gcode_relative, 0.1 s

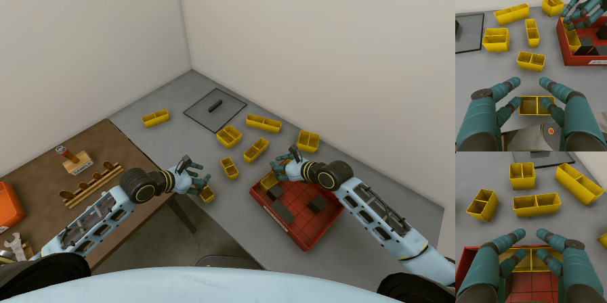R 471 -168 84, 53 46 -72, 66 -75 1, 15, tips 19 -16 131, 19 16 131, -19 16 131, -19 -16 131. L 396 108 115, 48 -54 -69, -75 -66 -1, 28, tips 19 20 131, 19 -24 131, -19 -24 131, -19 24 131. Base. Head 3 56. Camera 123 3 673, 56 3 -83, 5 -100 0

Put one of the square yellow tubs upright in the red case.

T1 G91 G1 X15.7 Y16.2 Z4.0 A0.6 B-0.6 C0.6 S15.7
T2 G91 G1 X0.2 Y-1.3 Z-0.5 A0.0 B0.0 C0.0 S18.4
T2 M100 (thumb) 0.0 -2.4 0.0
T2 M100 (index) 0.0 -1.7 0.0
T2 M100 (middle) 0.0 -1.5 0.0
T2 M100 (ring) 0.0 1.7 0.0
